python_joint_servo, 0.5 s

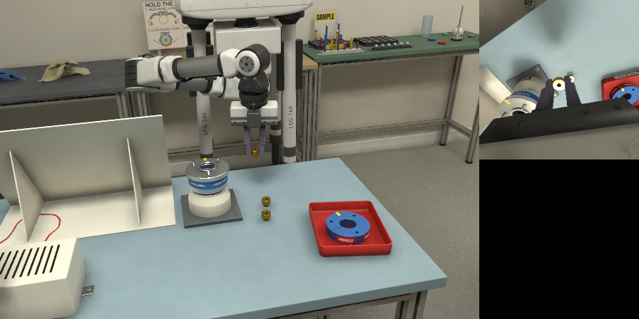R joints 70 103 -69 124 -67 100 -113, 601 -35 132, 0 0 -100, 16 99 0, 21. Torso joints 556. Base. Camera 1557 -156 588, -89 7 -45, 10 99 -4
arm.servo_j([1.229, 1.799, -1.197, 2.162, -1.166, 1.744, -1.968])
arm.gripper.move(0.021)
torso.move(0.556)
base.move(0.000, 0.000, 0.000)

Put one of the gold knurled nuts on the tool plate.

arm.servo_j([1.341, 1.814, -1.183, 1.984, -1.172, 1.817, -2.721])
arm.gripper.move(0.009)
